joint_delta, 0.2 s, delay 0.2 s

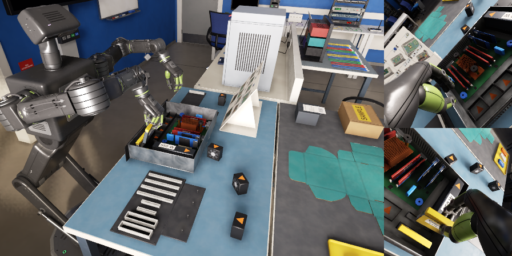R joints 110 2 -97 104 84 -86 98, 370 89 160, -22 -8 -97, 97 5 -22, 10, tips 15 32 124, 24 57 126, 7 58 125, -10 43 56, -22 42 51. L joints 89 104 -74 127 94 -65 8, 349 399 191, 1 0 -100, -96 26 -1, 13, tips 15 -33 125, 24 -61 125, 7 -61 125, -10 -40 66, -22 -39 60. Torso joints 418. Base. Camera 789 -715 745, -24 80 -56, 95 30 3

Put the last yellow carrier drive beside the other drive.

R410467500484423465554490t502516495i498491497m499492496r500499500l501500500 L501500501500501499501500t500500500i500500500r500500499l500500500 B500500500
